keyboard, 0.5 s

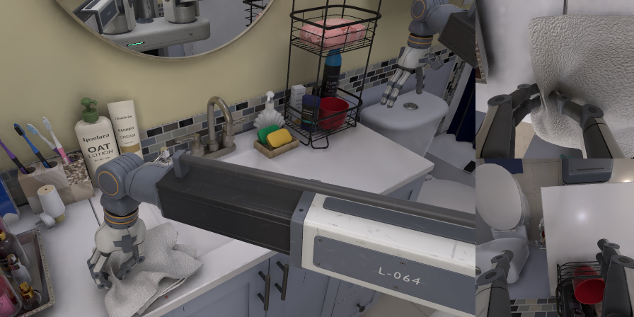R 489 450 952, 0 100 0, -85 0 -53, 126, tips 0 -75 146, 12 74 147, -12 74 147. L -246 604 444, -19 98 -11, 83 21 52, 5, tips 0 -2 140, 12 -25 146, -12 -24 146. Camera 630, -1 58 82, 100 1 0

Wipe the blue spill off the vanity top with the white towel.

L> d11 w8 x5
